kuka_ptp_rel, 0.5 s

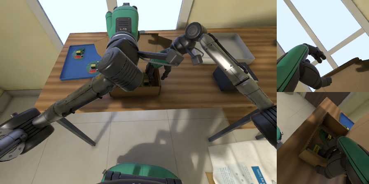R joints 57 22 -46 80 79 -85 -58, 515 -34 839, -1 0 -100, -13 99 0, 28, tips 15 25 125, 21 68 126, 4 68 125, -13 69 121, -27 71 109. L joints 42 25 -51 135 -32 -90 54, 509 70 1054, 75 10 -65, -65 -9 -76, 49, tips 15 -15 125, 23 -80 126, 6 -77 126, -10 -39 68, -21 -39 60. Torso joints 225. Base. Head 6 47. Camera 140 8 1264, 56 7 -82, 10 -99 -1

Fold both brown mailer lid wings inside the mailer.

L: GRIP(96.0)
L: SET_thumb({thumb_x 0.8, thumb_y 18.8, thumb_z -3.1})
L: SET_index({index_x -1.9, index_y -17.7, index_z -3.2})
L: SET_middle({middle_x -2.1, middle_y -21.8, middle_z -0.9})
L: SET_ring({ring_x -2.5, ring_y -62.4, ring_z 45.9})
L: SET_little({little_x -7.6, little_y -62.2, little_z 40.9})
